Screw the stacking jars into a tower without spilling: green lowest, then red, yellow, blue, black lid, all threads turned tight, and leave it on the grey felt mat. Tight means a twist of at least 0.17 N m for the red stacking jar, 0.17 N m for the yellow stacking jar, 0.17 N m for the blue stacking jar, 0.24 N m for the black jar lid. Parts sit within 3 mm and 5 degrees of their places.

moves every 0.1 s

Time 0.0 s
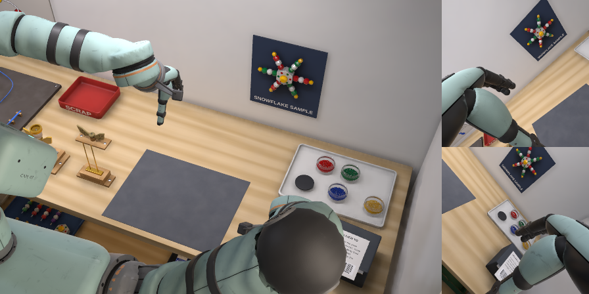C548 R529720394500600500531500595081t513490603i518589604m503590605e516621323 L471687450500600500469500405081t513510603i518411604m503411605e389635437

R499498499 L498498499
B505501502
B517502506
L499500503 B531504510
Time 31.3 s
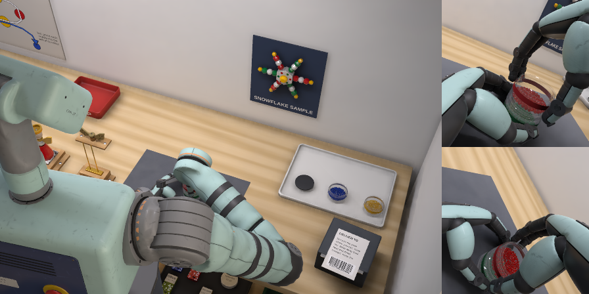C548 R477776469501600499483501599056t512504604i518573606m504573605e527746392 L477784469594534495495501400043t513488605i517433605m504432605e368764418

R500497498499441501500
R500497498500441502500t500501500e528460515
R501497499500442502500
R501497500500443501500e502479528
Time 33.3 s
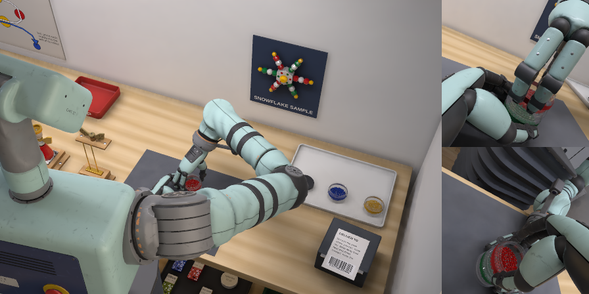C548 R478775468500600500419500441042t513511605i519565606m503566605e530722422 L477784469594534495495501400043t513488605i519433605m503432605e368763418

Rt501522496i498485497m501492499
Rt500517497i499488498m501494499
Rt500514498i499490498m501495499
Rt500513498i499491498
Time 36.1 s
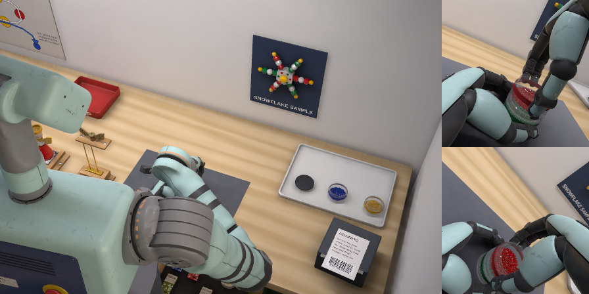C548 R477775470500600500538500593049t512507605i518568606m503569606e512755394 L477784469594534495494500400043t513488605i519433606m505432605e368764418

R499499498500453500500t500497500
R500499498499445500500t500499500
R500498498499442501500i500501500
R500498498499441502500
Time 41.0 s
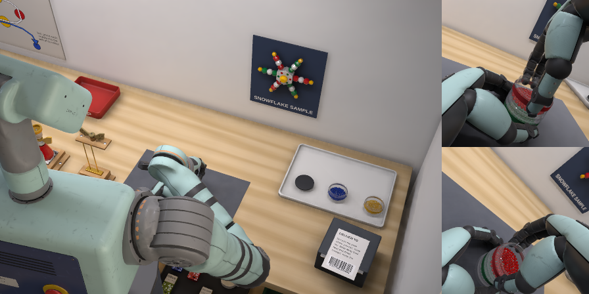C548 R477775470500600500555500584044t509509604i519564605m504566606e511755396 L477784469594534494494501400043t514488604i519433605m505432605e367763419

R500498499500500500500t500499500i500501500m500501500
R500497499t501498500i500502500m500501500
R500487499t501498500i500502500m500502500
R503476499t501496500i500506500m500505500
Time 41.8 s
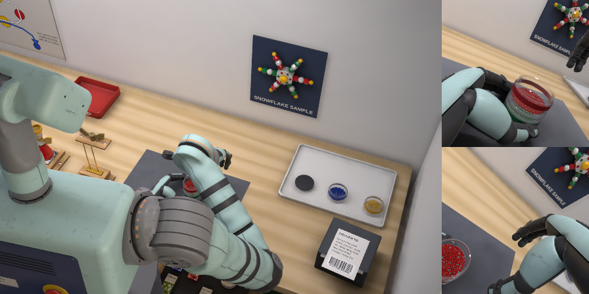C548 R496765467499600500558500581066t512500604i518579606m504578606e517753392 L477784469594534495494501400043t514488604i519433605m505432605e368763418

R560497493500505499500t501500500e537481476
R559496493500505499500e533479475
R559496493500506500500e529479475
R559497493500506500500
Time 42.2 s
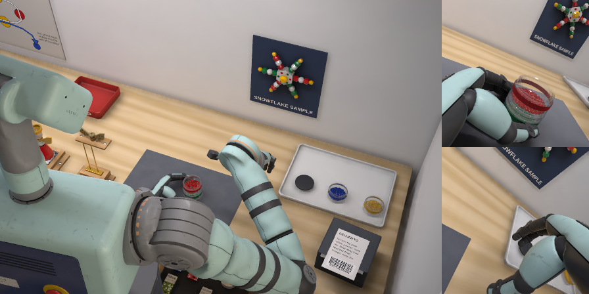C548 R523764464499600500565501576066t512500604i518579606m504578606e531744381 L477784469594534495495501400043t514488604i519433605m505432605e368764418

R559497493500505499500
R559496493500505499500
R560496493500506499500
R559496493501506499500
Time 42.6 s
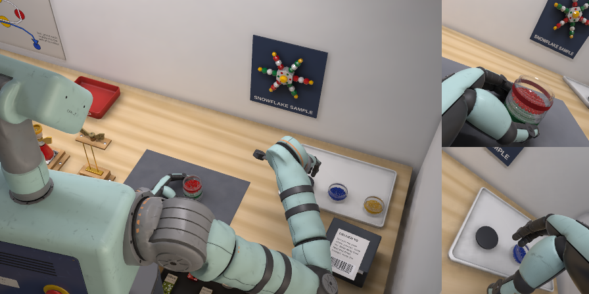C548 R546763461499600499570501572066t512500604i518579606m504578606e540735372 L477784469594534495495501400043t514488604i519433605m505432605e368764418

R559497493501506499500
R559497493500505499500
R559498493500505499500
R558499493500506499500
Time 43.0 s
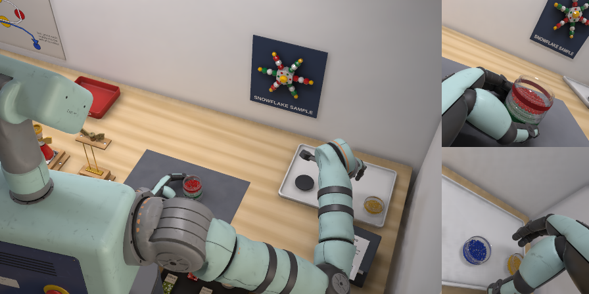C548 R573762457499600500575501566066t512500604i518579606m504578606e544729369 L477784469594534495495501400043t514488604i519433605m505432605e368764418

R556502493500506499500
R549506494500505499500
R530513496500504499500
R510517499500503499500
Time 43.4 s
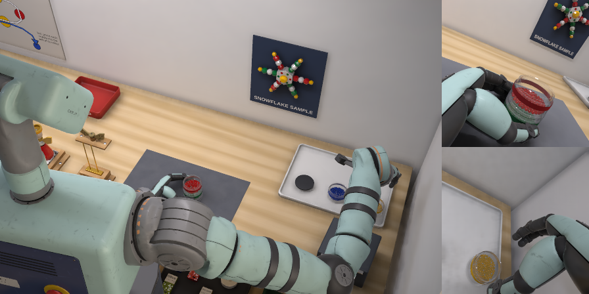C548 R595767455499600500580501559066t512500604i518579606m504578606e545726373 L477784469594534495495501400043t514488604i519433605m505432605e368764418

R500512499500502499500
R498503500
hold
hold
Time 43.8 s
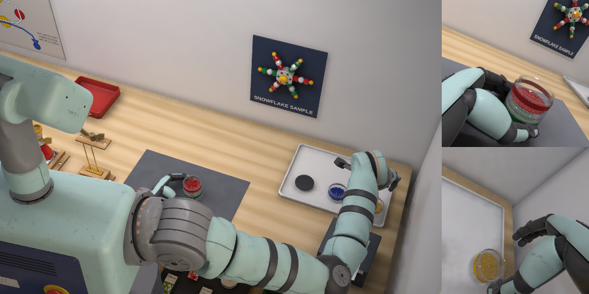C548 R594769455500600500581500558066t512500604i518579606m504578606e545728373 L477784469594534495495501400043t514488604i519433605m505432605e368764418

R499506501
R499514502
R499520502
R499521501t500504501i500498500m500498500
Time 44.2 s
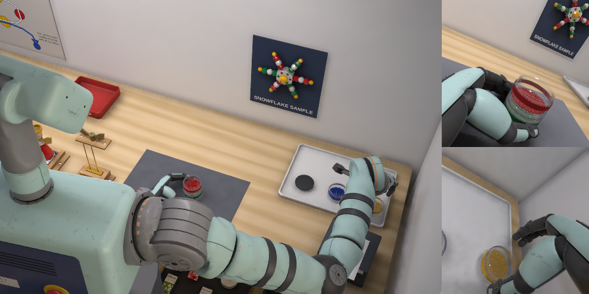C548 R595777456500600500581500558066t512500604i518579606m504578606e543730375 L477784469594534495495501400043t514488604i519433605m505432605e368764418

R499516500t500510501i500492500m500492500
R499510499t500512500i500489500m500489500
R499504499i500489500m500488500
Rt500508500i500496500m500495500
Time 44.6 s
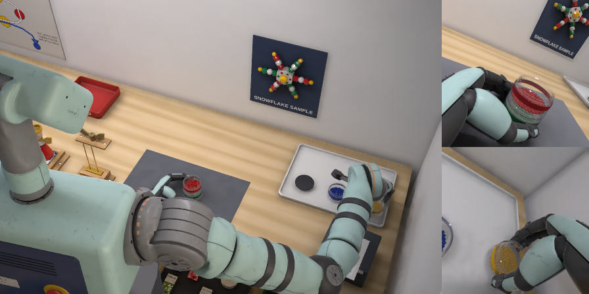C548 R595781456500600500581500558045t513510605i518568606m504568606e542732376 L477784469594534495495501400043t514488604i519433605m505432605e368764418

Rt500499500m500499500
Rt501513498i499492499m500495498
Rt502527494i499482497m500490497
Rt503537488i499476494m500486496
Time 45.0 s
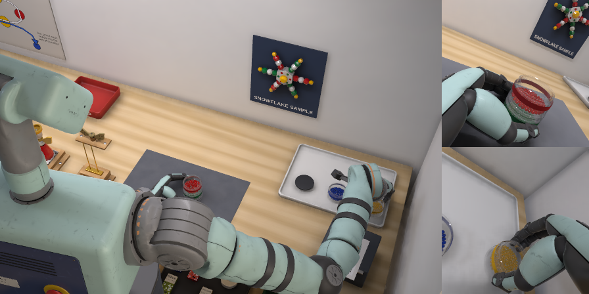C548 R595781456500600500581500558043t513512605i518567605m504567605e542732376 L477784469594534495495501400043t514488604i519433605m505432605e368764418

R499498500
Rt503537487i499474493m500484496
hold
Rt503535488i500475493
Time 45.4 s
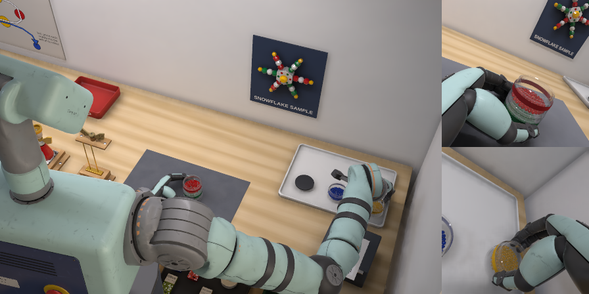C548 R595781456500600500581500558042t513512604i517566605m503567605e542732376 L477784469594534495495501400043t514488604i519433605m505432605e368764418

Rt502531491i500478495m501486497
Rt501526493i500482496m501489497
Rt500522495i499485497m501490498
Rt500519496i500488498m501492498
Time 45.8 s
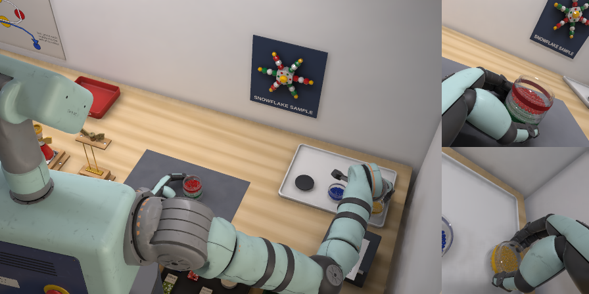C548 R595781456500600500581500558042t513511604i518566605m503567605e542732376 L477784469594534495495501400043t514488604i519433605m505432605e368764418

R499494500t500517498i500489499
R499485500t501519497i500488498
R499472499500496500500t502526495i499485497m500490498
R499456499500487500500t502531492i499482496m500488498
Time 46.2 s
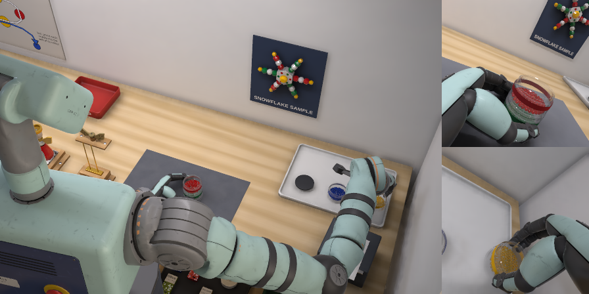C548 R595773456500600500578500563042t512511604i518565605m504567605e543730375 L477784469594534495495501400043t514488604i519433605m505432605e368764418

R490451500500475500500t503536489i499479495m500486497
R468462503500463500500
R448477505500455500500t504534490
R437490505500452501500t503531491i498481495m500487496e500499490
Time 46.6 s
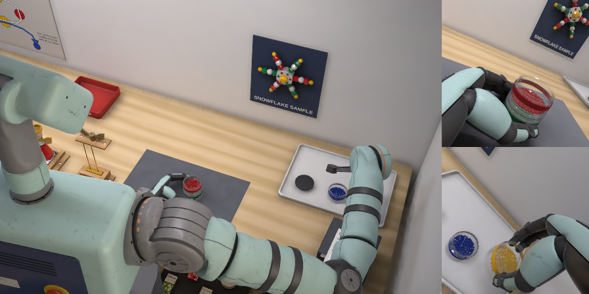C548 R579759457501600500531500595042t512512604i519565605m504567606e547722367 L477784469594534495495501400043t514487604i519433605m505432605e368764418

R434497505500451501500t503528493i498483496m500488497e497505498
R433500506500451501500t503524495i499485497m500490497e497507506
R433501506500451501500t502522496i500487498m500491498e498507514
R433501506499451502500t502521496i500488498e498507521
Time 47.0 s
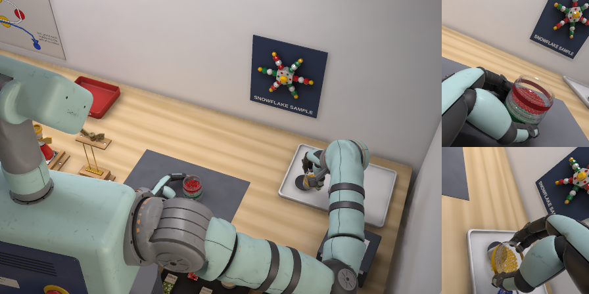C548 R553760460502600500468500595042t512511605i518565605m503566605e546724369 L477784469594534495495501400043t514488604i519433605m505432605e368764418

R433500506499451502500t501520496m501492498e497506529
R432501506500451501500t501522496e495506534
R432501505500451501500t502527494i499484497m501490498e493506540
R432501505499451501500t503532492i499481496m500488497e490506546
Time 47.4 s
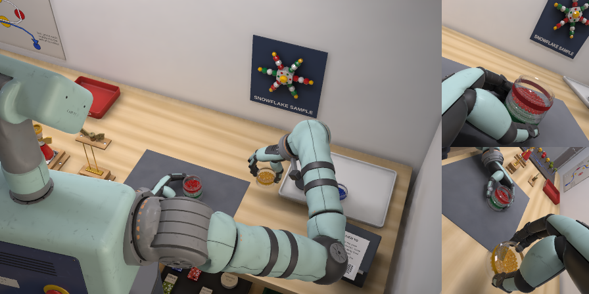C548 R521761463501600500408501540042t512511604i518565605m504566606e545727383 L477784469594534495495501400043t514488604i519433605m505432605e368764418

R433501506499451501500t503533491i499480495e485504551
R433502506500451501500e480503554
R434503506500452501500t502531492i499481496e474502556
R438504505499452501500e469500557
